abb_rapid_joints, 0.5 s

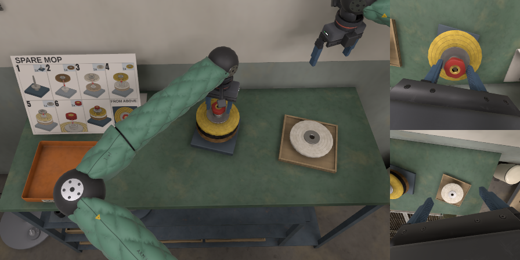R joints 132 51 -110 102 -63 98 -132, 715 -302 311, 0 0 -100, 0 -100 0, 110. L joints 103 32 -87 101 102 -98 -145, 750 50 169, 0 0 -100, 57 82 0, 57. Torso joints 454. Camera 196 329 1007, 50 -18 -85, -35 -94 -1
T_ROB_R: MoveAbsJ [132.1,51.4,-110.1,102.0,-62.8,98.0,-132.1], vmax, fine, tool0;
T_ROB_R: g_MoveTo 110.0;
T_ROB_L: MoveAbsJ [102.6,32.4,-86.6,101.0,102.1,-97.8,-145.1], vmax, fine, tool0;
T_ROB_L: g_MoveTo 56.5;
Set_torso [453.6];

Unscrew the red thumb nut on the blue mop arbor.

T_ROB_L: MoveAbsJ [103.0,32.5,-87.2,101.0,102.2,-97.3,-146.0], vmax, fine, tool0;
T_ROB_L: g_MoveTo 9.5;
